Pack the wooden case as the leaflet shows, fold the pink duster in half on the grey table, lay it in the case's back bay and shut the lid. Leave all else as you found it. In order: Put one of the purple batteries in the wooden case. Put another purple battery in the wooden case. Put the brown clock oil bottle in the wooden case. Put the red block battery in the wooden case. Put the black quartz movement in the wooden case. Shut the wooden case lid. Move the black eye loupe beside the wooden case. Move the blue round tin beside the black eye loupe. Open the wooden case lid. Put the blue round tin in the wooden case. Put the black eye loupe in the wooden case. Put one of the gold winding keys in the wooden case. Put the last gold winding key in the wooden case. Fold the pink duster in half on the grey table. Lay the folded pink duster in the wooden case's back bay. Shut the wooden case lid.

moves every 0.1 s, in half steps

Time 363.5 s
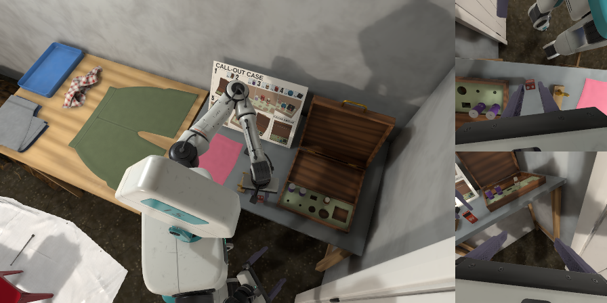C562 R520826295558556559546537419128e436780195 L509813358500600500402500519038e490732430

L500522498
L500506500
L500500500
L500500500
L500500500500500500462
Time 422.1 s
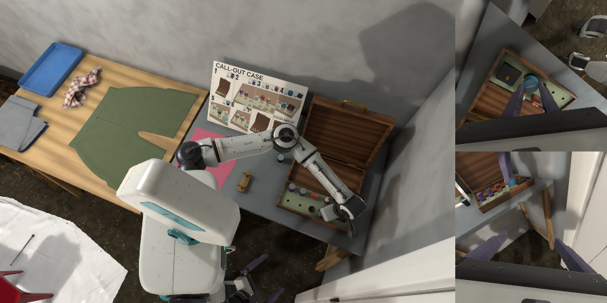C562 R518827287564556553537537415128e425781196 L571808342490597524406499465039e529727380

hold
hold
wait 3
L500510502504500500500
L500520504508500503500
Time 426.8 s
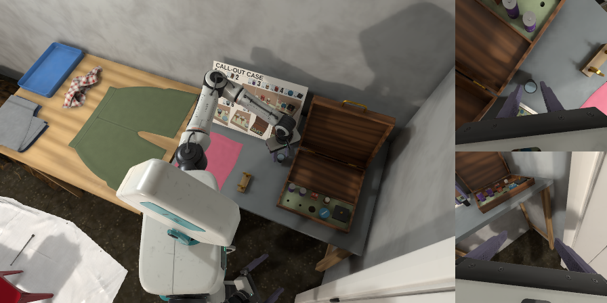C562 R518827287564556553537537415128e425781196 L533816404500600500406500465049e471728441

L500504500
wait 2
L500500500500500500460
L500500500500500500460
L500500500500500500460
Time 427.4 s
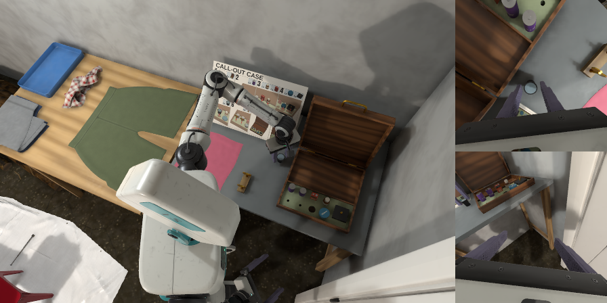C562 R518827287564556553537537415128e425781196 L533816404500600500406500465049e471729441

hold
L500500500500500500460
hold
L500496500
L500472498
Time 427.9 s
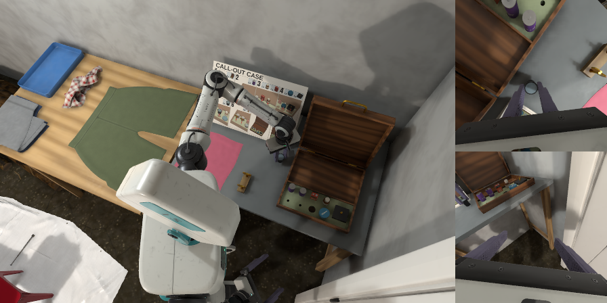C562 R518827287564556553537537415128e425781196 L533816404500600500406500465034e471729441

L503444494
L513426473e515480496
L521424452e537472488
L534448427
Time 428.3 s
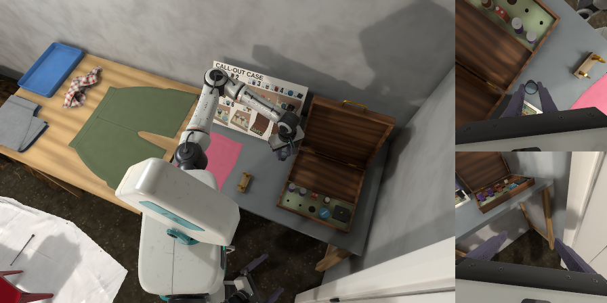C562 R518827287564556553537537415128e425780196 L536801399501600500406500465034e474725440

L540476412
L544492404
L545498402
L545498402
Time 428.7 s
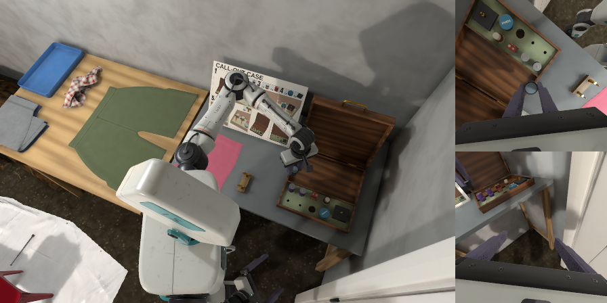C562 R518827287564556553537537415128e425781196 L545798378500600501406500465034e493722431

L545500402e581486438
L545500402
L544500404
L542510408
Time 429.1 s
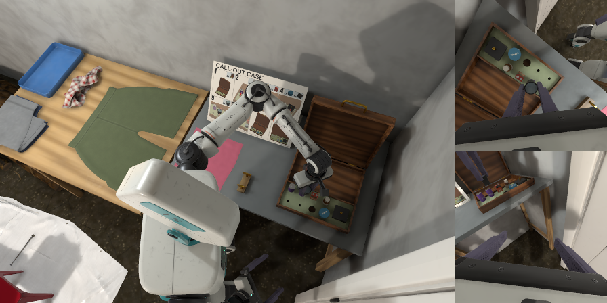C562 R518827287564556553537537415128e425781196 L554798359499600500406500465034e511720416

L537518419
L523536452
L508548485498498498500
L500534500
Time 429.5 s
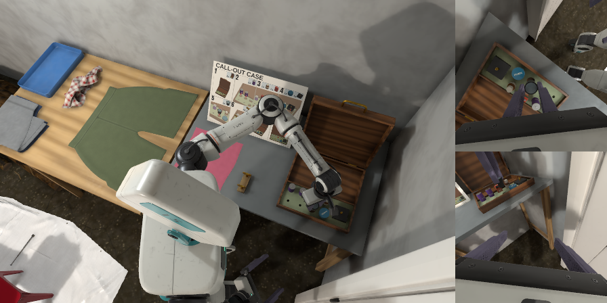C562 R518827287564556553537537415128e425781196 L560805345500600500407500464034e518724406

hold
L500500500
hold
hold
hold
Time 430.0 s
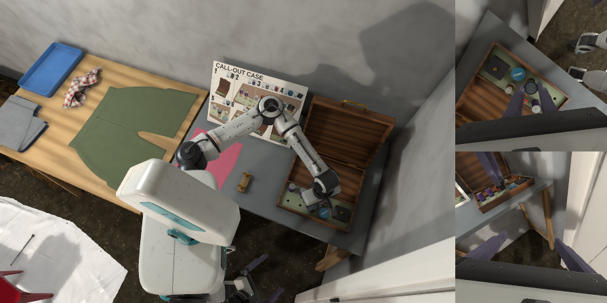C562 R518827287564556553537537415128e425781196 L560807346500600500407500464034e518725406

hold
L500514502
L500526502e502504496
L500528502500502500500
L500520500
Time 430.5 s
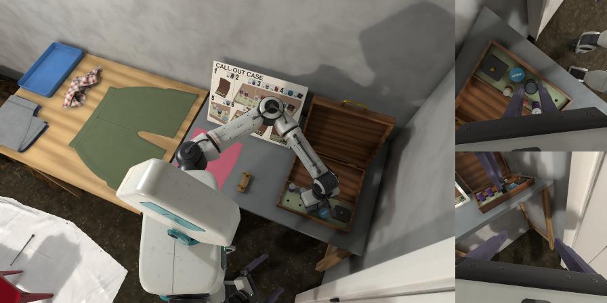C562 R518827287564556553537537415128e425781196 L560811346500600500406500465034e519726406

L500518500
L500516500
L500510500
hold
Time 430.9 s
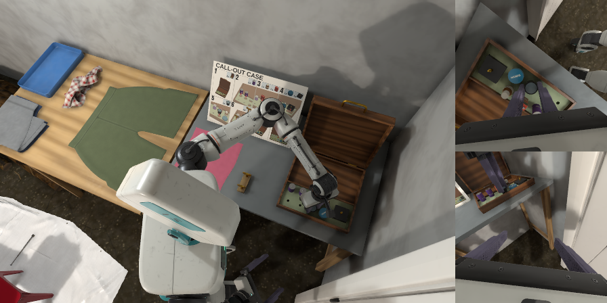C562 R518827287564556553537537415128e425781196 L560814346500600500406500465034e519727405

hold
L500500500500500500510
hold
hold
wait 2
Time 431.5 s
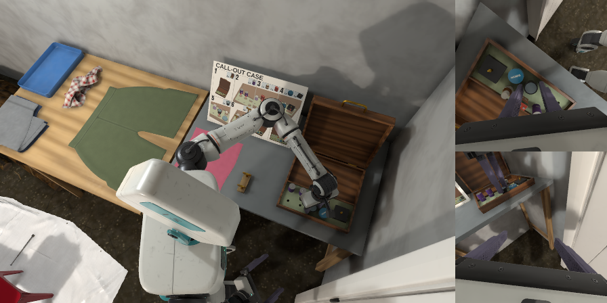C562 R518827287564556553537537415128e425781196 L560814346500600500406500465044e519727405

hold
L500496502
L496470504500504502500
L491446505498508502500
L481448510496520504500
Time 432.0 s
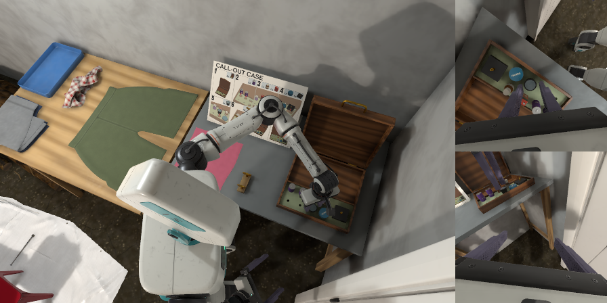C562 R518827287564556553537537415128e425781196 L560808346499600499405499468044e518725407

L468466517495530508500
L464482518495534508500
L464492518493536507500
L464496518493536507500
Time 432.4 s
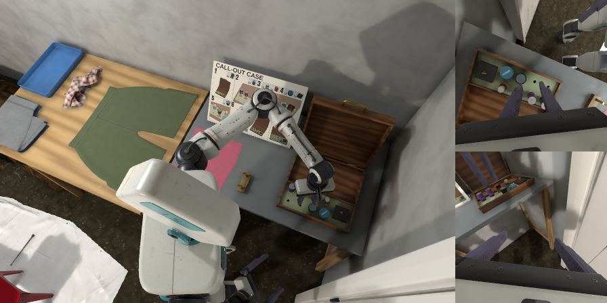C562 R518827287564556553538537415128e425781196 L552803350494600495400494493044e513724414

L464500520493536507500e479498524
L464502520493536507500
L464500518493536507500
L464500520495536508500
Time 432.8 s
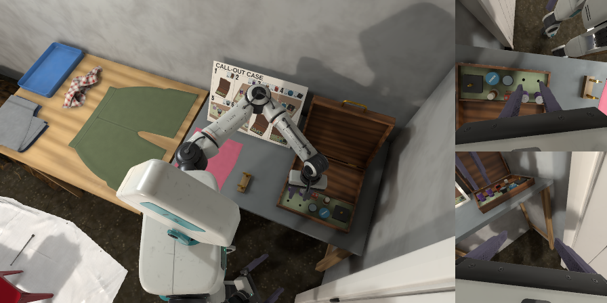C562 R518827287564556553538537415128e425781196 L544803355487599493403489521044e508724419

L464500520495536508500
L464500520493534507500
L462500520493534509500
L462500520493536509500
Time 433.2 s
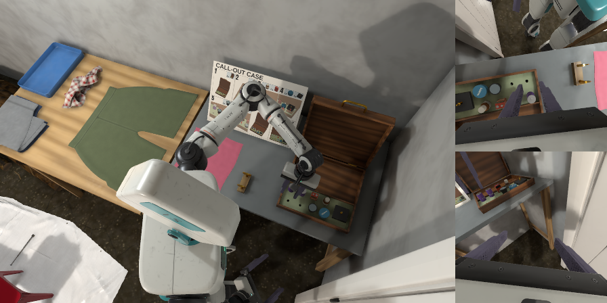C562 R518827287564556553538537415128e425781196 L536803359480598493413485546044e504726423

L464498520493536507500
L463498522493536507500e485496512
L463500522495536508500
L463500522495534508500
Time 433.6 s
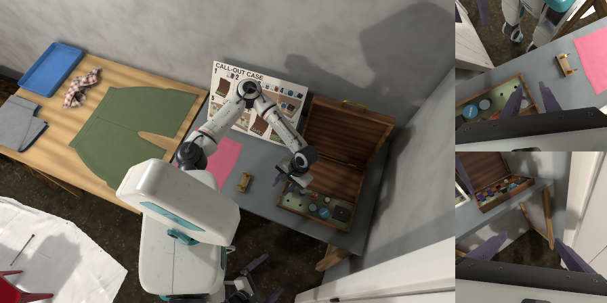C562 R518827287564556553537537415128e425781196 L528803364472596494430484570044e501726426

L463500522493534507500
L465498522493536507500
L465498522493536507500
L464500520493536507500
